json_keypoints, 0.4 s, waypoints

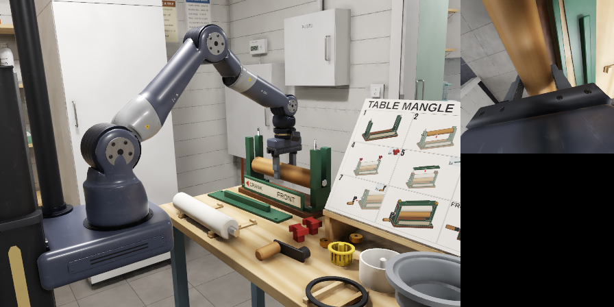R 623 33 93, -1 0 -100, -100 1 1, 55. Base. Camera -180 -878 430, 53 82 -21, 83 -55 -5
{"arm": {"points": [624.5, 32.7, 213.4, 661.1, 32.6, 93.1, 585.7, 33.0, 93.8]}, "base": [0.0, 0.0, 0.000]}

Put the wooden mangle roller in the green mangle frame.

{"arm": {"points": [623.2, 33.2, 211.4, 656.2, 32.6, 91.5, 590.7, 33.0, 91.4]}, "base": [0.0, 0.1, -0.001]}
